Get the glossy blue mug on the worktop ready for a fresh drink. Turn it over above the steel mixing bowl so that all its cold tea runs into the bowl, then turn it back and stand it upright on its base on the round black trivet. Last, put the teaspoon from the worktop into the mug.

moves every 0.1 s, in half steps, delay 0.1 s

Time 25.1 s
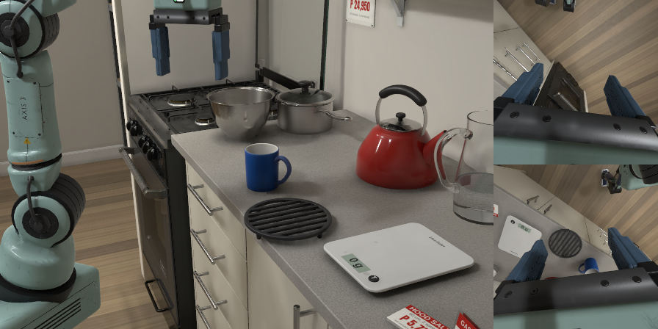C522 R477551471500600500408500539094e412529474 L354562569500600500408500539094e317530510

hold
R500504504
R501510513504502498500
R501526531507506496500
R502542554513508495500
R503560576518512492500
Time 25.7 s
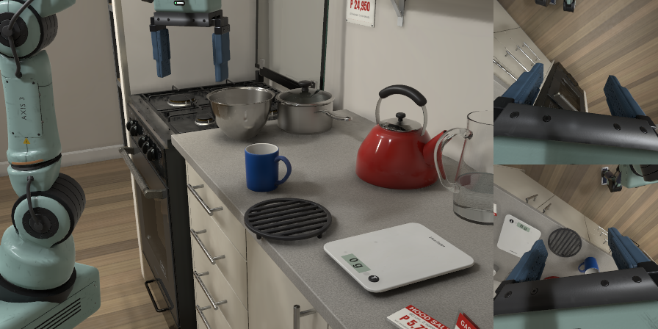C522 R477552473501600502408500540094e411529474 L354562569500600500408500539094e317530510

R503572597525516488500
R505582609532520483500e436504513
R506586613535524481500
R508586614536526478500
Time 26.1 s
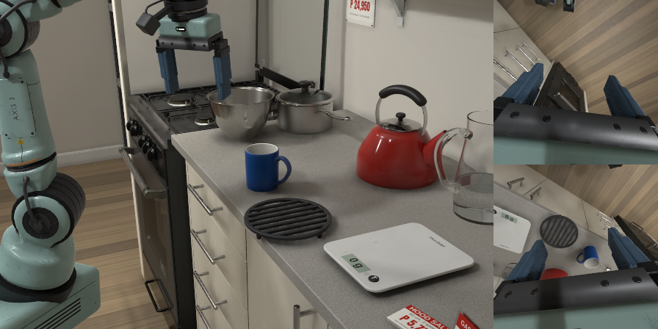C522 R478563487507599514412500547094e403530475 L354562569500600500408500539094e317530510

R509584616538526477500
R511584615536526473500
R510584613537528472500
R512584612536528471500e457510487
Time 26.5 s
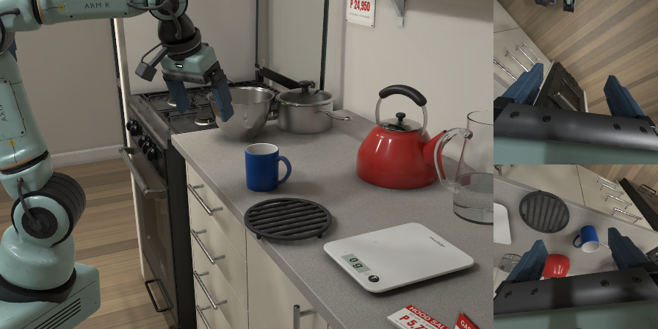C522 R480578507523592531419500559094e393531476 L354562569500600500408500539094e317530510

R515584610535528469500
R519584608533526468500
R522584606530524467500
R528584601526524469500
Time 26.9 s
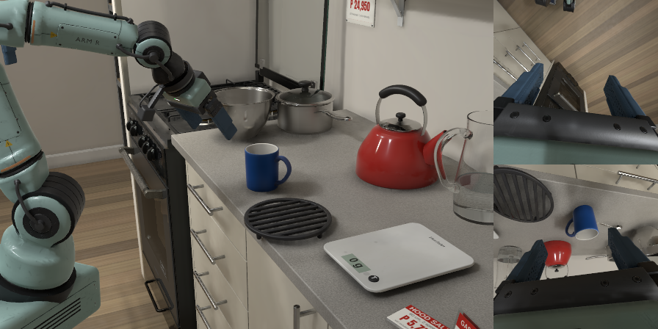C522 R483594527546577544431500572094e388532475 L354562569500600500408500539094e317530510

R533582594523522471500
R537574580520518475500
R539564566516514480500
R535548547512510484500
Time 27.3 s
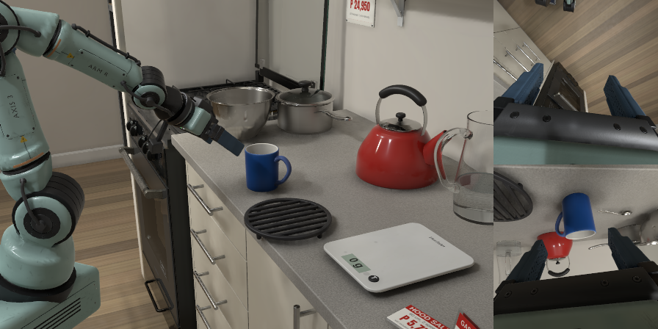C522 R487606541561565546440500580094e398530477 L354562569500600500408500539094e317530510

R528532530
R519518517503504494500
R509508509
hold
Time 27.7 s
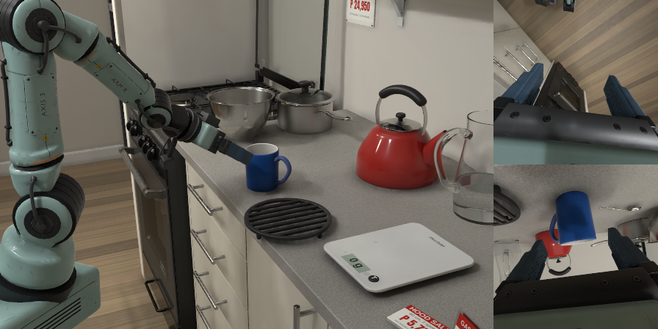C522 R492612547567558546444500583094e413529479 L354562569500600500408500539094e317530510

hold
hold
R507506505
R516514509
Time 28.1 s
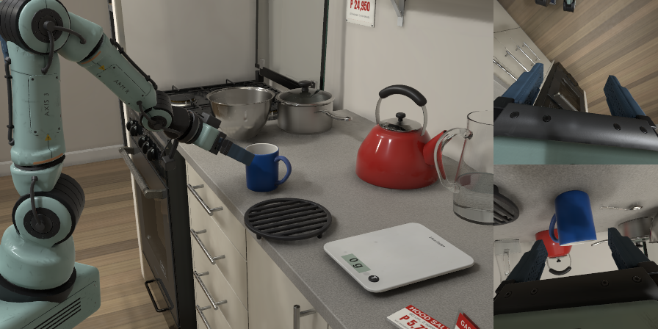C522 R493613547568557546444500583094e415529479 L354562569500600500408500539094e317530510

R532528521
R548540528500498500500
R557552537
R560556538
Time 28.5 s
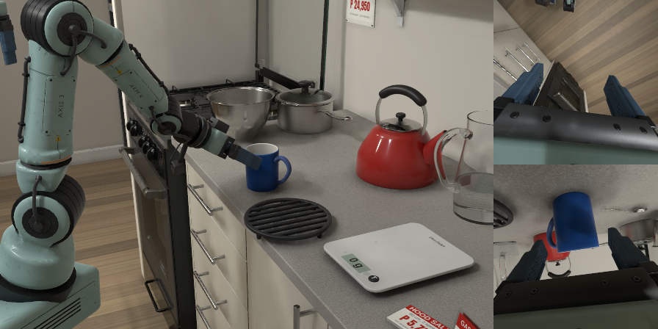C522 R498617551568558546444500583094e424531481 L354562569500600500408500539094e317530510

R554554536
R544544530
R529530520
R518518513
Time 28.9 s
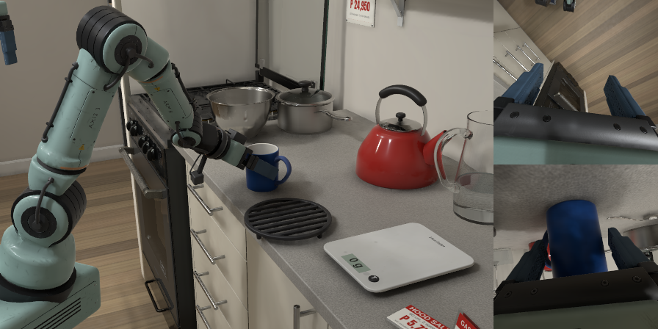C522 R507626556568558546443500582094e444537482 L354562569500600500408500539094e317530510

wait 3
R500500500500500500460
R500500500500500500460
R500500500500500500460
hold
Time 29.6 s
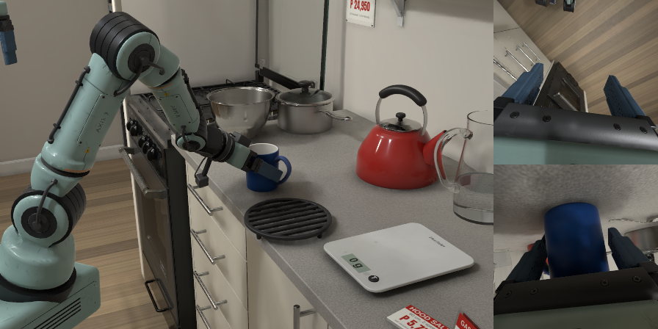C522 R509627558568557546443500582094e450540482 L354562569500600500408500539094e317530510

hold
R500500500500500500460
R500502500500500500490
R500502500500500500490
R500502500500500500490
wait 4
R498494501
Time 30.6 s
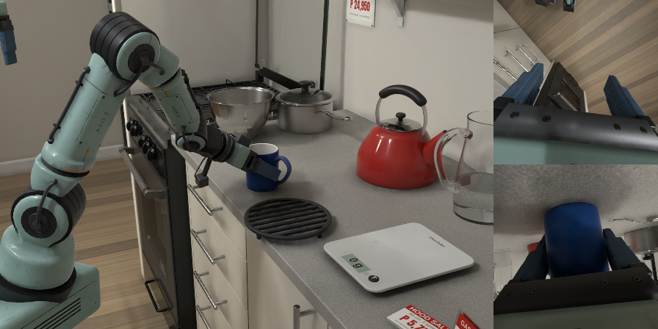C522 R509627558568557546443500582080e450540482 L354562569500600500408500539094e317530510

R498482501501498502500
R499462503501494502500
R500438504502488499500
R497420511501476497500
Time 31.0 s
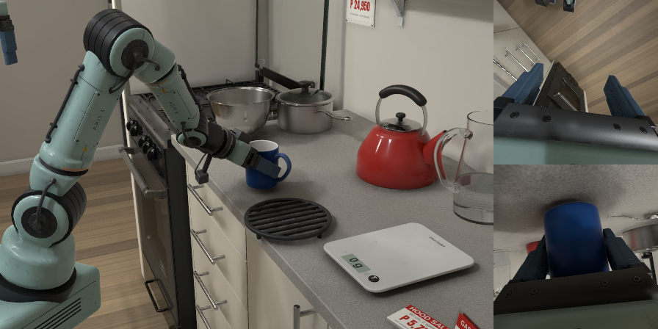C522 R508624558566558548442499581080e447539482 L354562569500600500408500539094e317530510

R495412519501466497500
R495422523499466498500
R495438523500472500500
R496450525500476500500
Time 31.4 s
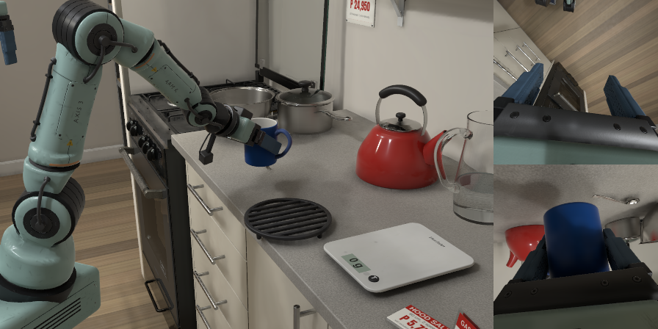C522 R508611561557557559428499570080e436534480 L354562569500600500408500539094e317530510

R495456528500478500500
R495452544499476498500
R494444567499476498500
R493440595502476499500
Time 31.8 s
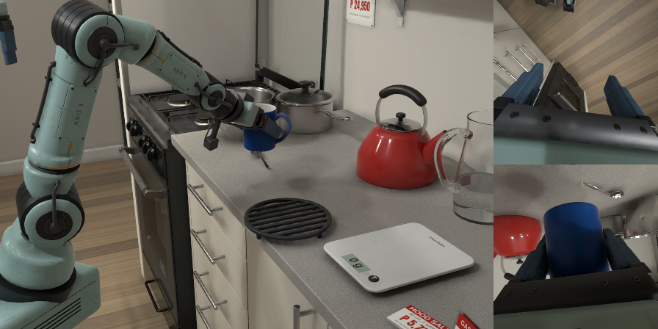C522 R507604566549558566420500560080e436534477 L354562569500600500408500539094e317530510

R493446611502480499500
R495458619502486499500
R495468624502490499500
R496476625502494499500
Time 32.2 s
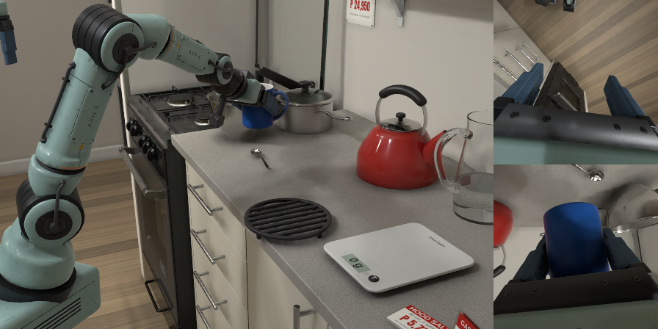C522 R506596584541558571414500550080e443537482 L354562569500600500408500539094e317530510

R495480628502494499500
R496482625e544548588
R496482625e534552595
R496484625e527558602
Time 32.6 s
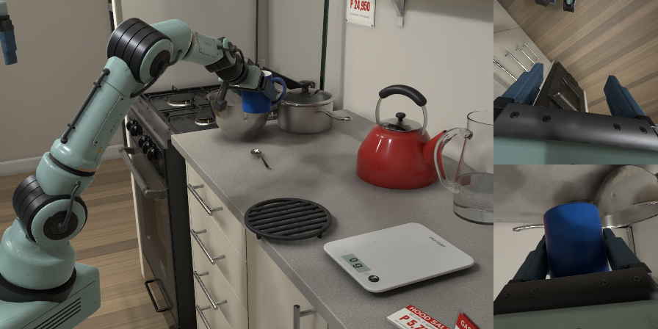C522 R506593605539558572412499548080e453544493 L354562569500600500408500539094e317530510

R495482626502496499500e521566607
R496484621e514572609
R496484612502494499500e506576606
R494486597501494497500e498574599
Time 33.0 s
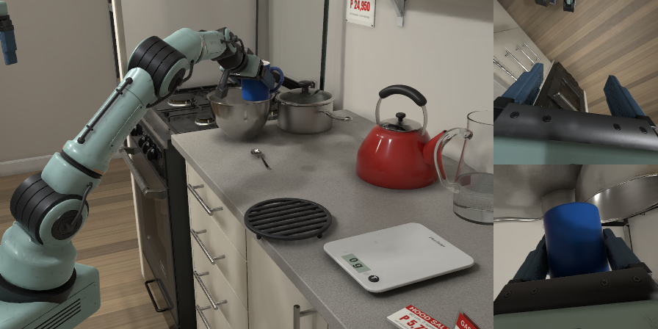C522 R505590626538558573412499547080e457555511 L354562569500600500408500539094e317530510

R496488580501494497500e490570590
R496490559e490558572
R499492539502496499500e491544553
R499494523e491528533
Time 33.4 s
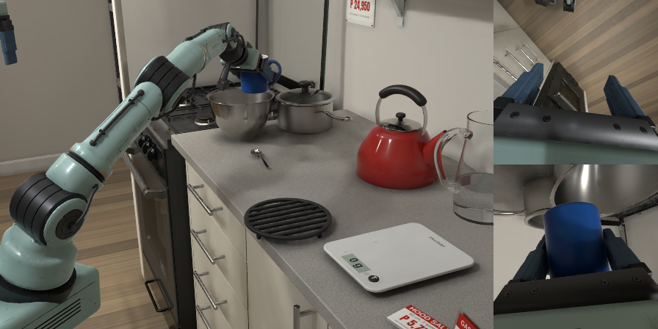C522 R505589639536558573410500544080e456567526 L354562569500600500408500539094e317530510

Re494514517
R499496503500500500500
hold
R500496500
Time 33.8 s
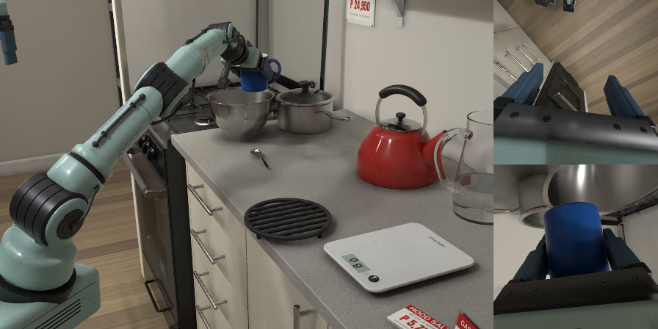C522 R504589641535557574410500543080e455571530 L354562569500600500408500539094e317531510

hold
hold
hold
R501498497500500496500
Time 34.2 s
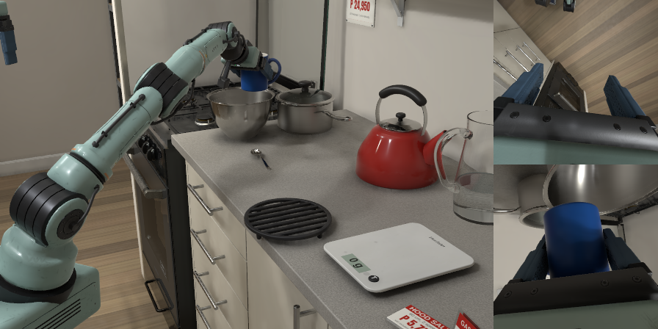C522 R505589641535557574410500543080e455571531 L354562569500600500408500539094e317531510

R504498495496500489500
R511496494490500478500
R512496493485500469500
R516496491483502461500
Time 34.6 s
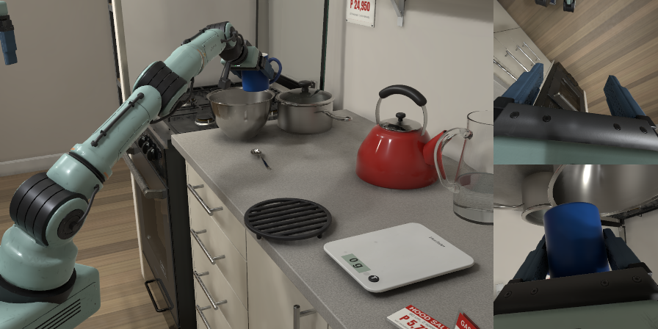C522 R506589641540557572410508543080e454570530 L354562569500600500408500539094e317531510

R516496491481502458500
R515494490480502456500
R513494491478502455500
R511494491478502455500
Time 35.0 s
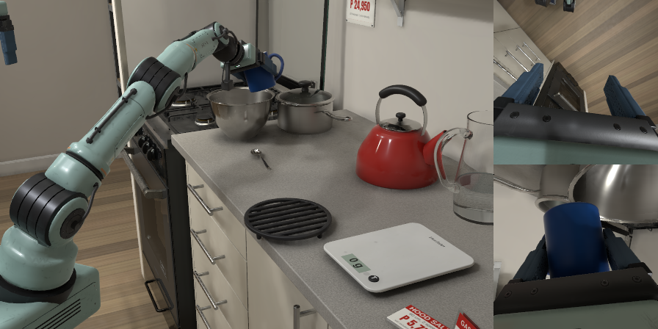C522 R508588639553554565415533542080e451568531 L354562569500600500408500539094e317531510

R512494493479502454500
R511494494480500456500
R508494493482500460500
R504494495482502464500
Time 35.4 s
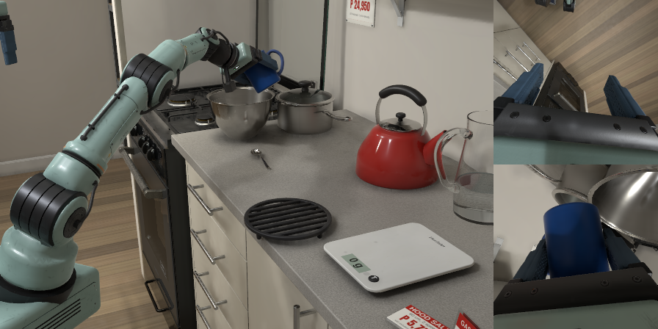C522 R510588638567546559428559537080e448567533 L354562569500600500408500539094e317531510

R503494496484502468500
R502494499485502469500
R502494499486500471500
R501496497487502473500
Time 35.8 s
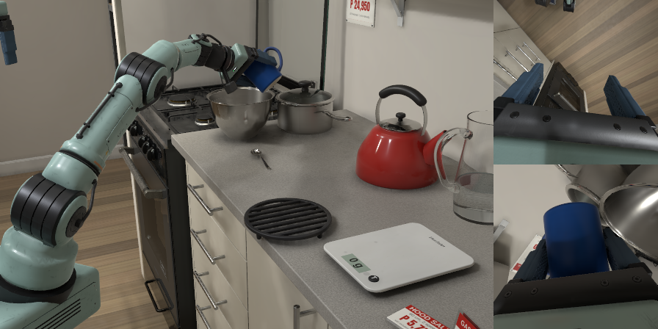C522 R511587638575537554441574531080e444566534 L354562569500600500408500539094e317531510

R499496498488502475500
R499496498489502476500
R499492498489500476500
R499494498488500475500
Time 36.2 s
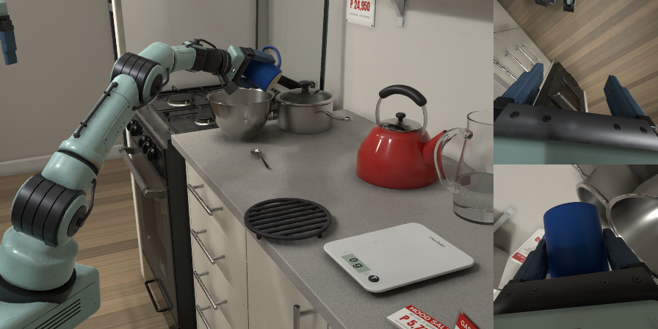C522 R511587638580530551452584526080e442566536 L354562569500600500408500539094e317531510

R497494499488500475500
R496494502488502475500e495502507
R496494502489502476500
R496492502489502476500
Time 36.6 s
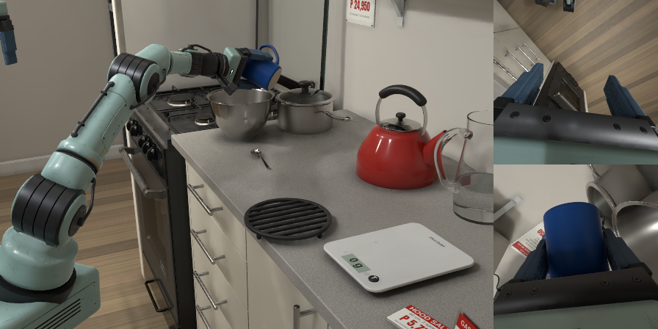C522 R511586637584522549465591520080e440566537 L354562569500600500408500539094e317530510

R496492500489500476500
R494490501488500475500
R493488499488500475500
R494488501488502475500
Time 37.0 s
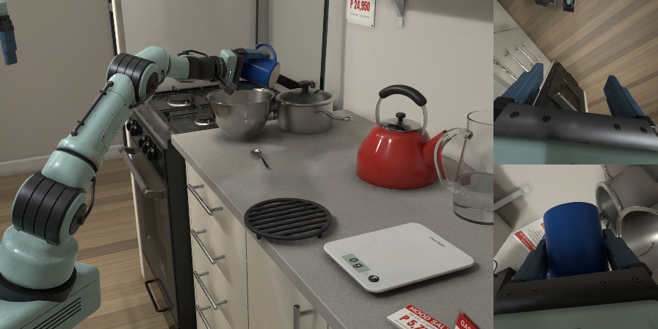C522 R510585638587513548478597514080e439566538 L354562569500600500408500539094e317530510

R495490503488502475500
R493490504489502476500
R492488502489500476500
R492486502488500475500
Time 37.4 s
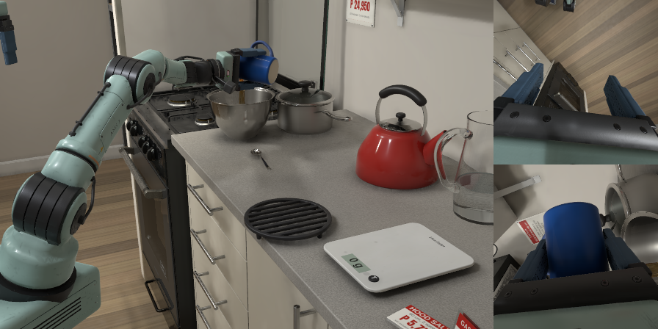C522 R509583638588504546492599507080e437568540 L354562569500600500408500539094e317530510

R492488502488500475500
R490488503487502473500
R489486504488502470500
R485482506485502465500
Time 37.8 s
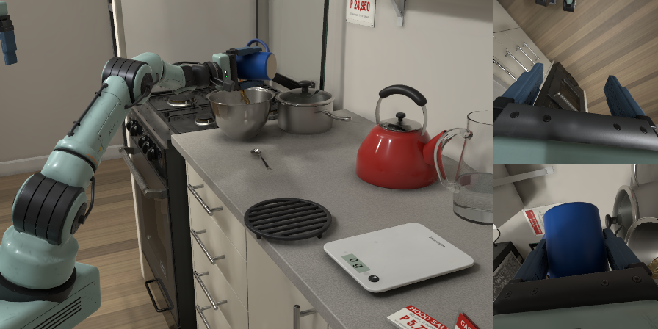C522 R508581639588494546507600500080e436568541 L354562569500600500408500539094e317530510

R483480507483502461500
R482480508479502459500
R480480509479502457500
R478480510479502457500
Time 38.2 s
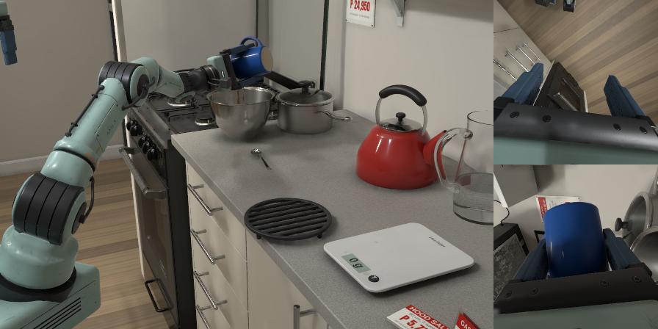C522 R505578640586480547528595490080e433570543 L354562569500600500408500539094e317530510

R476482511480500456500
R476480511479500454500
R475480509479502454500
R476484511481502458500
